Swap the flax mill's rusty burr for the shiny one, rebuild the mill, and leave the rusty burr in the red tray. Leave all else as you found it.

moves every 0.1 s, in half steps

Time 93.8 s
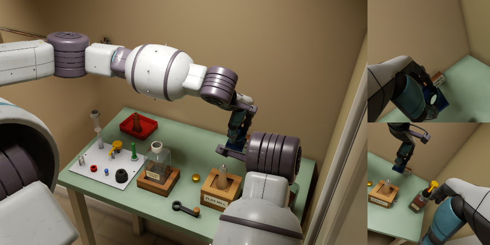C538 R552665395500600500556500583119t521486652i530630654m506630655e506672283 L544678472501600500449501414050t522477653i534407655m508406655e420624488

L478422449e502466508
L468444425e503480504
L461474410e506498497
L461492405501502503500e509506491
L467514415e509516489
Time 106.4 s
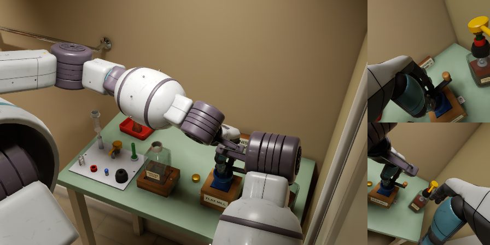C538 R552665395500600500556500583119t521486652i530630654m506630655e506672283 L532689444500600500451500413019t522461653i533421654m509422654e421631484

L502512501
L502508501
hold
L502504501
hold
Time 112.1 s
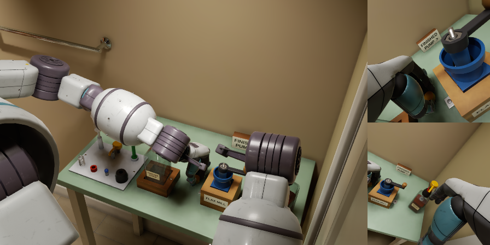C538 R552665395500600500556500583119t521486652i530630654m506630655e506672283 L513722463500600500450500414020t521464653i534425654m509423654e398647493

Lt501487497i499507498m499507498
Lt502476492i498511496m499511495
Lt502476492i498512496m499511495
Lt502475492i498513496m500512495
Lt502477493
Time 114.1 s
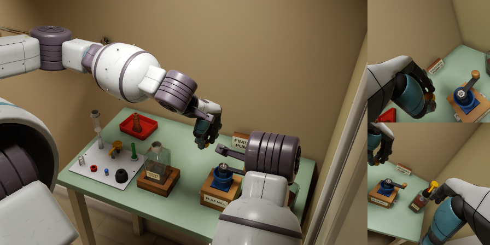C538 R552665395500600500556500583119t521486652i530630654m506630655e506672283 L520676456500600500442500419018t521463653i533426655m508425654e407624497

L563502436500506500500e569500454
L556516444e556508456
L535528467e533514470
L512532486500502500500
L501522498
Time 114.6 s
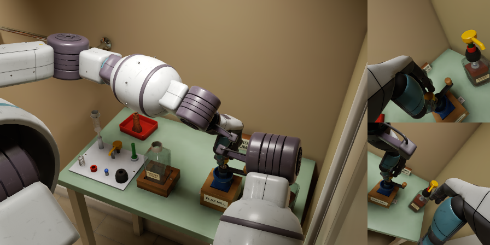C538 R552665395500600500556500583119t521486652i530630654m506630655e506672283 L532681444499600500439500421018t521463653i533426655m509425654e419626488

hold
hold
hold
hold
hold
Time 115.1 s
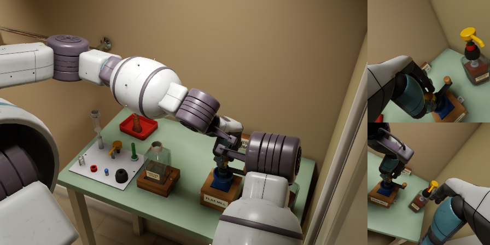C538 R552665395500600500556500583119t521486652i530630654m506630655e506672283 L532682444500600500439500421018t521463653i533426655m509425654e419627488

L502502505
L502506508
L503510506
L504508502
L500504500
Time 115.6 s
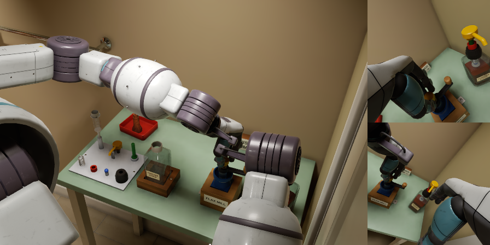C538 R552665395500600500556500583119t521486652i530630654m506630655e506672283 L533684445500600500439500421018t521463653i533426655m509425654e419628488

L497502501
L496502498
L499502497
L503502499t501481494i499511496
L503504499
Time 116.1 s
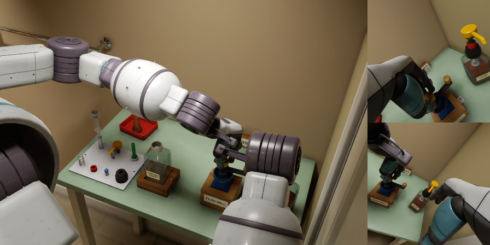C538 R552665395500600500556500583119t521486652i530630654m506630655e506672283 L532684445500600500439500421018t521463653i533426655m509425654e419628488

L500506500
L499508502
hold
Lt502479494m500510496
Lt502478493
Li497510496
L500504500t501483495i498508497m500508497
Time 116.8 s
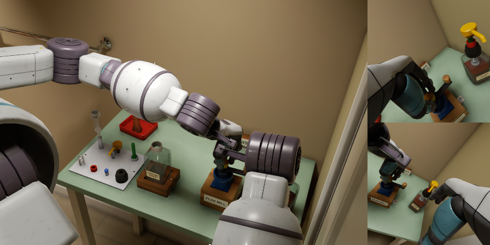C538 R552665395500600500556500583119t521486652i530630654m506630655e506672283 L532685445500600500439500421017t521464653i534427654m509425654e419629487

L499504497500504500500t500494499i499503499m500503499
L498502492500514500500t500501500i501500500m499500500
L497504494498552499500m499500500e463484534
L497504496498590499500i500501500m500501500
L496502500498600499500e436472554
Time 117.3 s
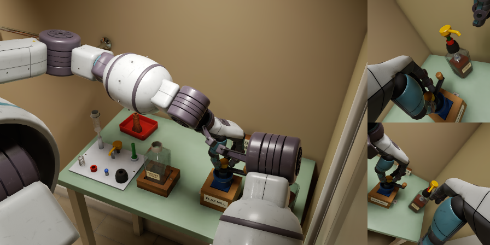C538 R552665395500600500556500583119t521486652i530630654m506630655e506672283 L532686444499600501410500456021t521465653i535426654m508423654e412626494

L496500500498594499500t500499500
L497500501496584498500m500502499e464460533
L497502501496572500500i499502499m500503499
L499500502496564500500m500503499e489470512
L499500502496562500500i499503499
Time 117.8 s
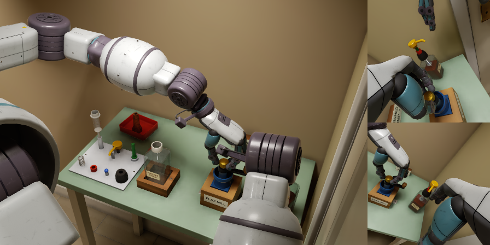C538 R552665395500600500556500583119t521486652i530630654m506630655e506672283 L532686445500600501403500525020t521465653i534426654m509424654e404617501

L498500504498562499500m500503499
L499500502498562499500t500498500
L499500502497562501500
L500500504497562501500i499504499m500503499e522544476
L501500503498568499500e532558463
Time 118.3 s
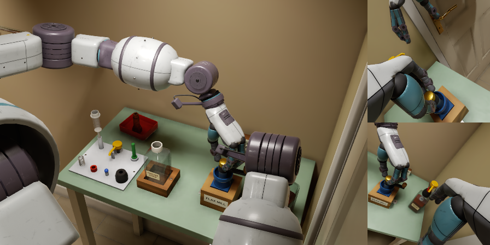C538 R552665395500600500556500583119t521486652i530630654m506630655e506672283 L532686445500600500433500574020t521465653i535425655m509424654e408622498

L501500503500574500500t500498499m500504498e548566446
L500502504500576500500t499500499i499503499m500502499
L501502503499570502500t499504499i499499499m501497499
L501500503501560503500t499507499i499492498m501493499e562468463
L501500503502536501500t500507500i499491498m501491499
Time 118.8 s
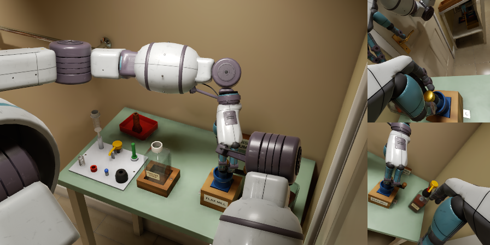C538 R552665395500600500556500583119t521486652i530630654m506630655e506672283 L532686445500600500488500599029t520469652i534421653m510419653e421629485

L501498503502514501500t501503501i499490500
L500498500500500500500t501499501i500495501m500497501
L500496500500486500500i500499502e488494509
L498498499502456501500t500498500
L498500499502428501500m499501501
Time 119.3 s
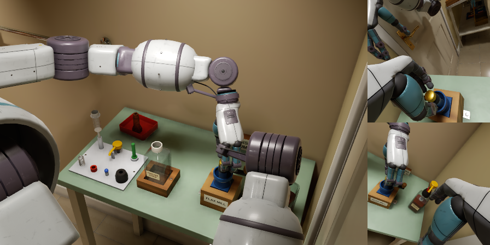C538 R552665395500600500556500583119t521486652i530630654m506630655e506672283 L532685445500600501468499595035t521470653i533414655m510414654e420627488

L496504498498418499500
L498498499498424499500
L498496499498430499500
L499500497499432497500e458496527
L500502496499432497500e462536511
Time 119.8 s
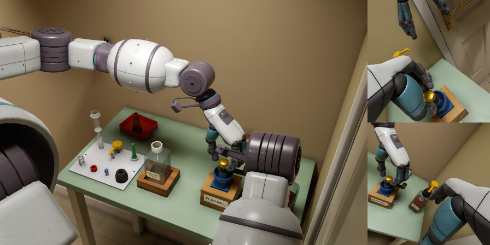C538 R552665395500600500556500583119t521486652i530630654m506630655e506672283 L532686445499600500415499553034t521469653i533415655m509415655e405626498

L500502496501430498500e471560498
L499502497500428500500
L501498498501426498500
L502498496503424499500
L501500494503420499500
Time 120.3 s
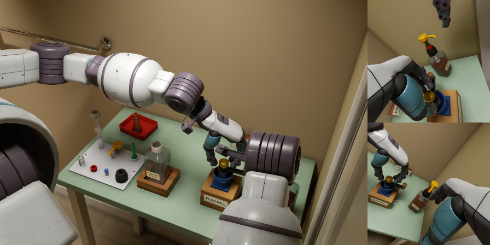C538 R552665395500600500556500583119t521486652i530630654m506630655e506672283 L532686444500600499401500487034t521469653i533415655m509415655e402636496

L503500495502410501500
L502502496502404501500t500499500i500502500m500502500e556528449
L504500497504414500500t500496500i500506500m500505500
L504500497504430500500m500505500
L500502496502458501500t500496500i500505500m500505500
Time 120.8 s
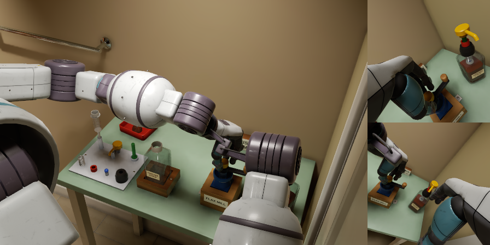C538 R552665395500600500556500583119t521486652i530630654m506630655e506672283 L532686444501600499436500423026t521466653i533420655m509419655e414643484

L498502499502482501500t500496500m500501500
L498500499502498501500
L498500499502510501500t500497499i500503499m500504498e497490510
L498500499502548501500t501492497i500505498m500507497
L497502501500588500500t500495499i500504499m500506498e440472558
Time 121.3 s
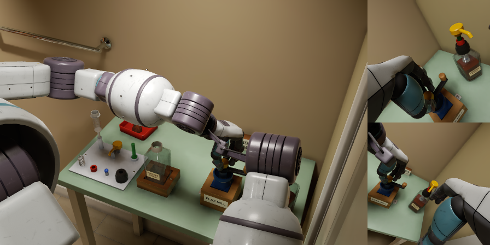C538 R552665395500600500556500583119t521486652i530630654m506630655e506672283 L532686444500600501421500438019t522462652i533424654m509420654e413642486

L496500503498600499500t500494498i500503499m500506498
L497498505498596499500t501489497i499504499m500508497
L498500504496588498500t500487496i499505498e464466537
L500498504496578498500t500486496i499506498m500509497e478454531
L500498504496572500500
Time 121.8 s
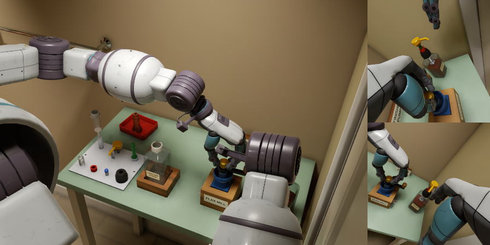C538 R552665395500600500556500583119t521486652i530630654m506630655e506672283 L531686444500600501401500516018t523461652i534425653m509421654e402632498

L502498505496568500500t499486496
L502498505498568499500t499487496i499505499m499508497
L503498504498568499500
L503500504497568501500t498489497i499504499m499507498
L503500506497572501500t498490498m500506498
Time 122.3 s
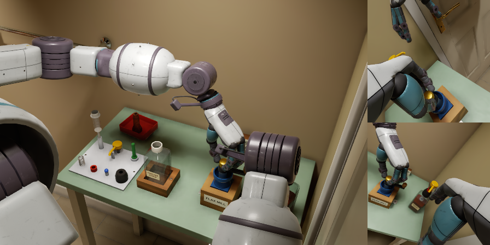C538 R552665395500600500556500583119t521486652i530630654m506630655e506672283 L531686445500600500430500572018t523461652i534425654m508421654e406631496

L504500505498578499500t498491498i499503499
L504500505500580500500t498494498i499503499m500504498e566494454
L505500503500572500500t499498499i500501499m500502499
L506500501499562502500t500501500i500501500m499500500e564462462
L504500500499538502500i499500500m500499500
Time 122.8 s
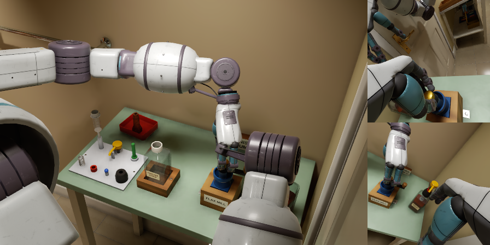C538 R552665395500600500556500583119t521486652i530630654m506630655e506672283 L532686445501600500487501599020t524463653i534424654m508421654e421629486

L504498502502516501500t499501500i500499500
L502500501502500501500i500499500m500498500
L502498501500488500500t499503500i500497500m500497500e492494507
L500500500500460500500t499504500i500496500m500496500
L500500500502430501500
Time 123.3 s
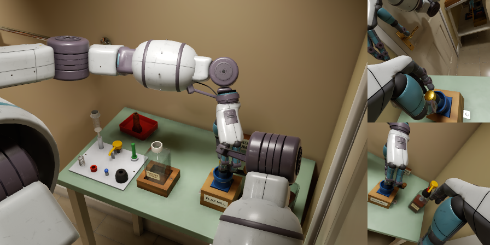C538 R552665395500600500556500583119t521486652i530630654m506630655e506672283 L532686445500600501470499595028t523466653i534419654m509417654e420627487

L496502498499418502500t500501500
L496498498498424499500t499500500i500497500m500499500
L498498499499430497500t499501500
L499500497499432497500i500497500e457496529
L500500496499430497500t499502500e463530514
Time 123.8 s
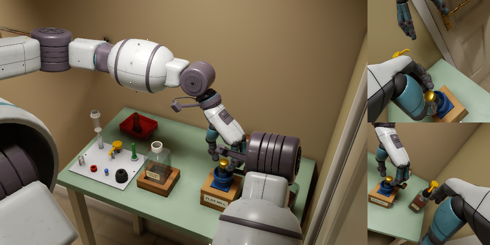C538 R552665395500600500556500583119t521486652i530630654m506630655e506672283 L532685445499600500416499554032t522468653i534416654m509415655e405625498

L500502496500430500500e470558500
L498502499500428500500
L501500498501426498500
L502498496503424499500
L501502494503422499500
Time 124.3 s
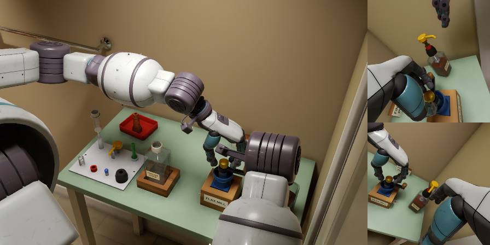C538 R552665395500600500556500583119t521486652i530630654m506630655e506672283 L532686444500600499401500488034t522469653i534415654m509415655e402635497

L502500496503412499500
L502502496502402501500m501501500
L504500497504412502500t499497500i500504500m501505500e562522445
L504500497504430502500m500505500
L501498498504454502500i500504500m500505500
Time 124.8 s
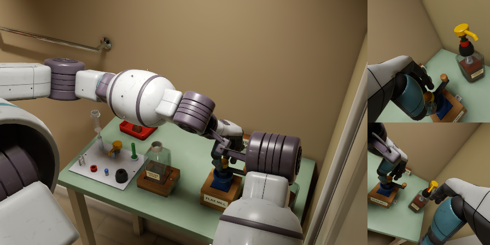C538 R552665395500600500556500583119t521486652i530630654m506630655e506672283 L532685444501600499435499424028t521467653i534419654m509419655e414643485

L499502497504478502500t500497501i500504501m500501500
L498500499502498501500i500503500
L498502499502510501500t500497500
L497502501500544500500i499502499m500504499e471484532
L497502501500584500500t501492498i499504499m499506498
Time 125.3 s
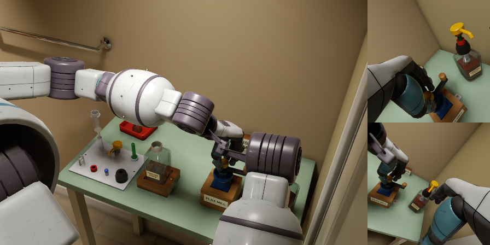C538 R552665395500600500556500583119t521486652i530630654m506630655e506672283 L532686444499600500422500437022t521463653i534423654m509419655e414642486

L496500503498600499500t501488496i499507498m499509497e435470560
L495498504496596498500t501486496m499508497
L498498504496588498500i499506498m500509497e459468537
L500498504496578498500e476454530
L502498505496572498500t499489497i499505499
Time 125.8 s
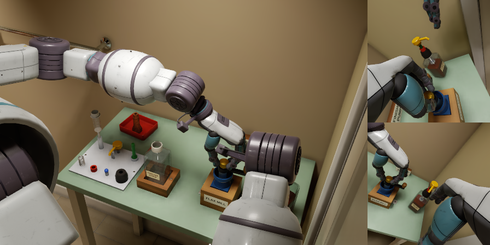C538 R552665395500600500556500583119t521486652i530630654m506630655e506672283 L531686444500600501401500515018t523461653i533425654m509421654e402632498

L502498505498568499500m500507498
L502498505497568501500t498490497i499504499
L502498505497568501500t498491498i499503499m500506498
L502498505497568501500t497494498i500502499m500505498
L503500506498572499500
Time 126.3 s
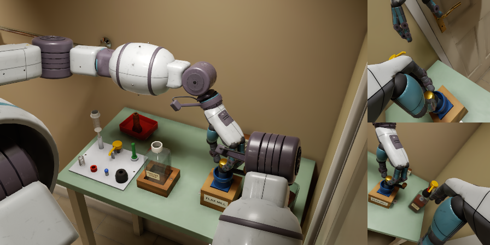C538 R552665395500600500556500583119t521486652i530630654m506630655e506672283 L531686445500600501430500571019t523462653i534424654m509421655e406631496

L504500505498578499500t497495499m500504499
L504498505499580502500t497496499i499502500m500503499
L505500503499574502500t499498500i500501500m500501500e571484455
L504500502499562502500t500501500i499500500m500500499e565460465
L504500502500540500500i500499500m500499500
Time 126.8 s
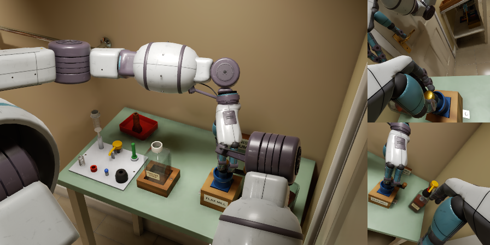C538 R552665395500600500556500583119t521486652i530630654m506630655e506672283 L532686445501600500486501599021t523463653i534423654m509420655e421629486

L504498502502518501500t500501500
Li500500499m500499500
Lt500502500i500498500m500497500
Lt499505500i500494500m500495500
Li499493500
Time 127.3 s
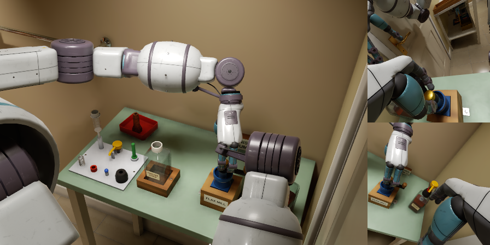C538 R552665395500600500556500583119t521486652i530630654m506630655e506672283 L532686445500600500491500600029t523467653i534418654m509416655e424627484

Lt499503500
Lt499501500i500498500
L500500500500498500500
L501498498500490500500e490496510
L498500499500460500500e462498532
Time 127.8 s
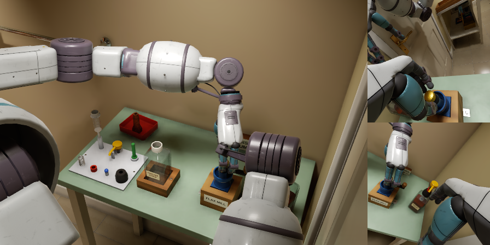C538 R552665395500600500556500583119t521486652i530630654m506630655e506672283 L532686445500600500484500599034t522469653i534415654m509415655e423627485

L497500501500428500500
L497498501498418499500e427486558
L496500498498424499500
L498498499499430497500e452464542
L499502497499434497500
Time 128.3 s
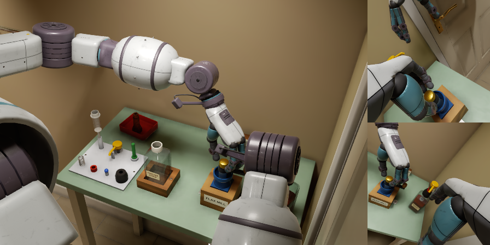C538 R552665395500600500556500583119t521486652i530630654m506630655e506672283 L532686445500600500424499565034t522469653i534415654m509415655e408622497

L499500497498436499500e471482523
L500500496498436499500e475528509
L499502497501434498500e475572495
L501500498501430498500e483604477
L501500498503424499500e497594469
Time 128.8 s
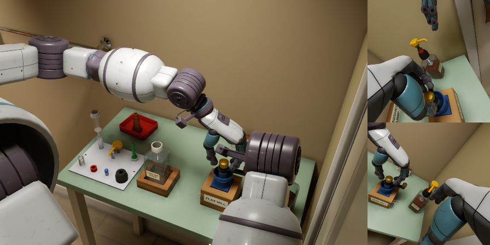C538 R552665395500600500556500583119t521486652i530630654m506630655e506672283 L532686444500600499400500508034t522469653i534415654m509415655e402632498

L501500498503418499500
L502498496503410499500
L502500496502402501500i500499500m500501499
L503502495504408502500t500496500i500503500m500505499e562524445
L504500497504424502500t500495500i500504500m500505500
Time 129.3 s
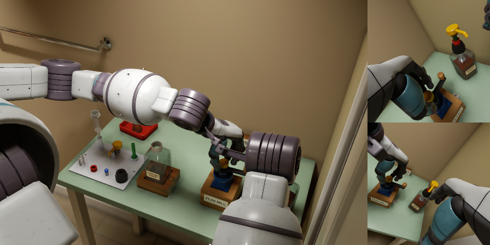C538 R552665395500600500556500583119t521486652i530630654m506630655e506672283 L532686444501600498426499432030t522467653i534416654m509417654e411644487

L503500499504450502500m500504500
L500500500504476502500t499496500i500504500m500499500
Lt499501500i500499500m500501499
L498500499502504501500t500493498i499503499m499505498
L497502501500536500500t502484495i499507498m499510497e476486528
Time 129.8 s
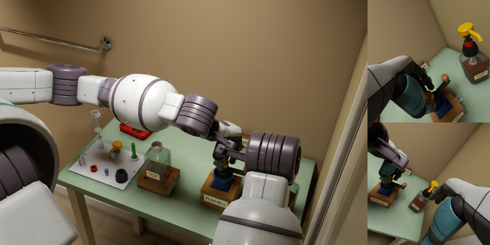C538 R552665395500600500556500583119t521486652i530630654m506630655e506672283 L532686444500600500435500424022t521461652i533420654m509418654e416646482

L497502501500578500500t503475491i498512496m499514495
L496500503500598500500t502479493e434470562
L497500505498598499500t500477492m500513495
L499498506496592498500i499507498m500514495
L502498505496582498500m500513495e472460535
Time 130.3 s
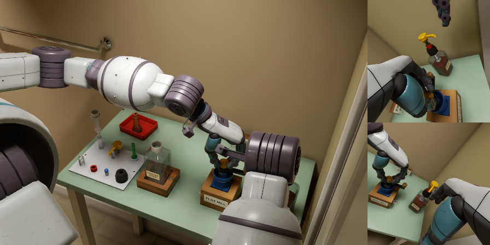C538 R552665395500600500556500583119t521486652i530630654m506630655e506672283 L531686444500600501400500499016t524459652i533425653m509420654e403638495

L502498505496574498500t498479492i499506498m499512495e488454525
L502500505496570500500t498481493i500504499m499511496
L503500506496570500500t497484494i500503499m499510496
L504500505498570499500t497485495m500509497
L504500505498572499500t496486495i499502499
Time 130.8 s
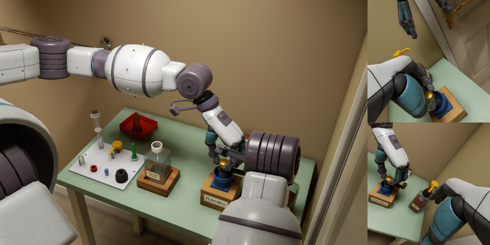C538 R552665395500600500556500583119t521486652i530630654m506630655e506672283 L531686445500600501421500561017t524460652i533425653m509420654e404632497

L506500506497574501500
L507500504497578501500
L507500504500580500500t497488496m500507497
L508500502500574500500t499495499i500501500m500503499e571482455
L506498501499562502500t500501500i501500500m499500500e566458463
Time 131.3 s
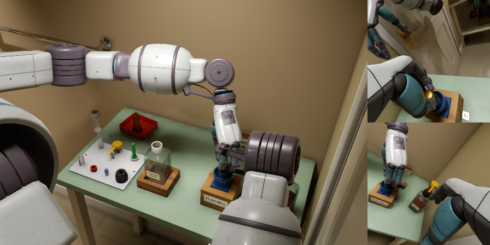C538 R552665395500600500556500583119t521486652i530630654m506630655e506672283 L531686445501600500478500598018t525460652i533424653m509420654e417632487

L507498499499540502500i500499500m500499500
L504500500500518500500t499501500e524478486
L501502498500502500500i499499500m500498500
L502498501502490501500t498501500i500497500m500497500
L500502500501460503500t498501500m500497500
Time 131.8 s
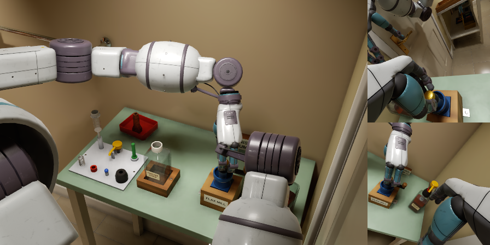C538 R552665395500600500556500583119t521486652i530630654m506630655e506672283 L532686445500600500484500599024t525463652i533420653m509417654e422627485

L501500498500428500500t498501499i500498500
L498500499500418500500t499501499
L496498498498422499500i500501500
L497498496499426497500
L499500497499430497500i500502500e456500530
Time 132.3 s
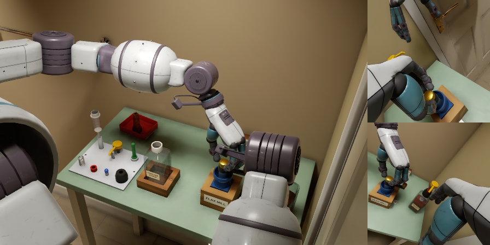C538 R552665395500600500556500583119t521486652i530630654m506630655e506672283 L531686445499600501423499564026t524465651i533420653m509416654e407627496

L500498496499430497500t500501501i500500501e464536512
L499500497498430499500t499503501i500497501m500499500e471560495
L500498500501428498500
L501498498503426499500t499502501i500497501
L500500496503424499500t499502501
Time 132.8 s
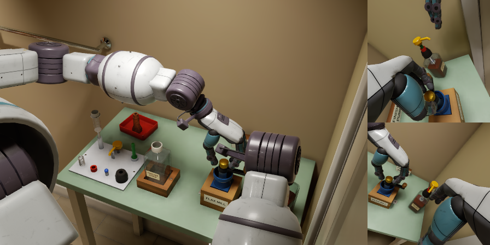C538 R552665395500600500556500583119t521486652i530630654m506630655e506672283 L531686445500600499400500502031t523468653i533417654m509415654e401636497

L503502495502420501500i500498500
L504500497502410501500t499501500
L503500495503404499500t499499500i500502500
L502500496504414500500t499495500i500504500m500504500e559524448
L502500496504432502500
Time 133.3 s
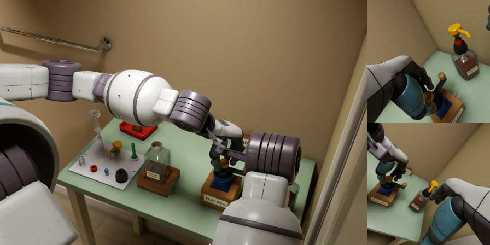C538 R552665395500600500556500583119t521486652i530630654m506630655e506672283 L532686444501600499429500430028t521466653i533419654m509417654e411645486

L501498498504458502500t500495500i500504500m500504500
L500500500504482502500t500501500i500499500m500499500
L499500502502498501500t501494498i500502499m500503499
L497500501502510501500t501485495i499506498m500508497
L497500501500548500500t503474491i499513496m499513495e466482536
